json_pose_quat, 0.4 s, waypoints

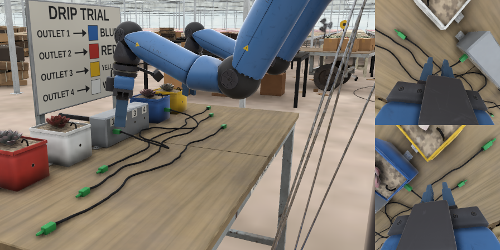R 578 -318 901, 12 -6 -99, -50 -87 0, 25. L 572 160 897, 12 7 -99, 53 -85 0, 25. Base. Camera 11 992 1144, 39 -89 -25, -92 -40 1
{"right": {"position": [0.578, -0.318, 0.901], "rotation": [0.016, 0.964, -0.256, 0.067], "gripper": 0.025}, "left": {"position": [0.572, 0.160, 0.897], "rotation": [0.020, -0.960, -0.272, -0.067], "gripper": 0.025}, "base": [0.000, 0.000, 0.000]}

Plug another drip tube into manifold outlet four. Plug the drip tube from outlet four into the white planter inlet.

{"right": {"position": [0.570, -0.396, 0.893], "rotation": [0.033, 0.880, -0.470, 0.063]}, "left": {"position": [0.558, 0.213, 0.891], "rotation": [0.038, -0.868, -0.492, -0.060]}, "base": [0.001, 0.000, 0.000]}
